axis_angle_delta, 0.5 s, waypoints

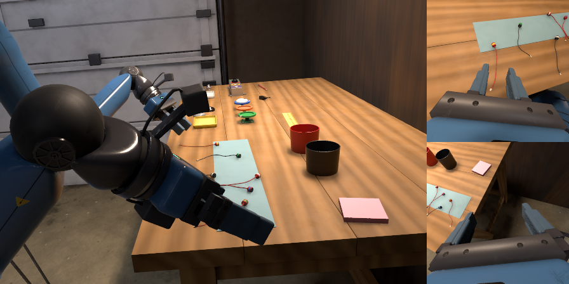R 529 -232 152, 71 30 -64, 39 -92 0, 94. L 484 444 62, 63 -36 -69, -50 -87 0, 37. Camera 477 -613 377, 9 94 -33, 99 -12 -8

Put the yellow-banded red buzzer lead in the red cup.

right position: 0.0 0.0 0.0
left position: -2.8 2.4 -0.4; rotation: -0.27 -0.37 -0.89 1.4; gripper: 4.0
